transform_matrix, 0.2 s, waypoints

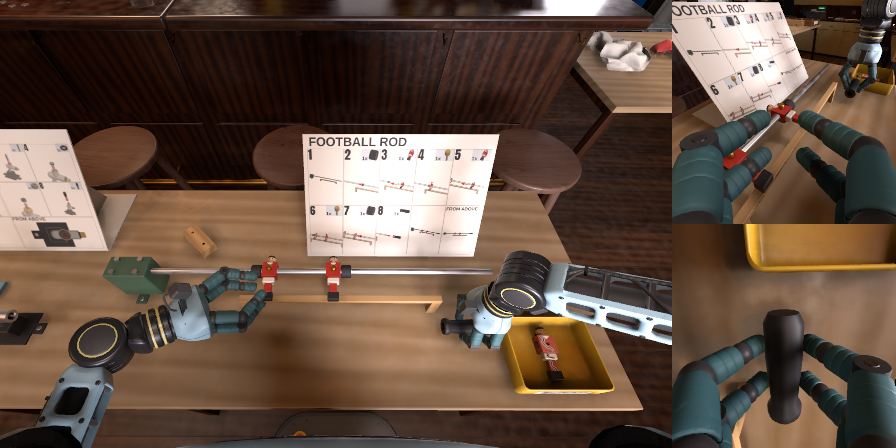R 323 -280 47, 0 0 -100, -100 2 0, 26, tips 19 -21 130, 19 21 131, -19 20 131, -19 -20 131. L 346 145 174, 49 -83 -27, -86 -51 0, 22, tips 19 19 131, 19 -19 131, -19 -19 131, -19 19 131. Base. Head 0 54. Camera 125 -1 692, 58 0 -81, 0 -100 0
right matrix: -0.017 -1.000 0.001 0.323 -1.000 0.017 0.002 -0.280 -0.002 -0.001 -1.000 0.047; gripper: 0.026; thumb: 0.019 -0.021 0.130; index: 0.019 0.021 0.131; middle: -0.019 0.020 0.131; ring: -0.019 -0.020 0.131
left matrix: 0.134 -0.861 0.490 0.346 -0.230 -0.508 -0.830 0.145 0.964 -0.002 -0.266 0.174; gripper: 0.022; thumb: 0.019 0.019 0.131; index: 0.019 -0.019 0.131; middle: -0.019 -0.019 0.131; ring: -0.019 0.019 0.131
base: 0.000 0.000 0.000
head: -0.001 0.951

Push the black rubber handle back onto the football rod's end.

right matrix: -0.016 -1.000 -0.001 0.323 -1.000 0.016 0.002 -0.317 -0.002 0.001 -1.000 0.078; gripper: 0.011; thumb: 0.019 -0.007 0.126; index: 0.019 -0.002 0.122; middle: -0.019 -0.001 0.122; ring: -0.019 0.001 0.122
left matrix: 0.134 -0.861 0.490 0.346 -0.231 -0.508 -0.830 0.145 0.964 -0.002 -0.267 0.174; middle: -0.019 -0.018 0.131
head: 0.000 0.949
